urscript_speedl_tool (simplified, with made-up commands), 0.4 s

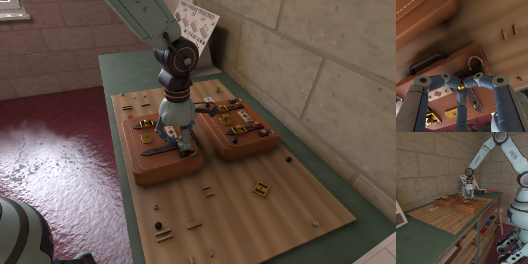R -40 427 476, 0 100 1, -58 1 -82, 9, tips 0 -12 132, 11 6 132, -11 6 131. Base. Camera 503, 2 63 78, 100 -3 0

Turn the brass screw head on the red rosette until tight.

speedl(in_tool([0.001, 0.000, -0.003, 0.00, 0.00, 0.31]), a=5)
rq_move(255)
set_thumb([0.000, 0.000, 0.000])
set_index([0.000, 0.000, 0.000])
set_middle([0.000, 0.000, 0.000])
set_base([0.000, 0.000, 0.000])
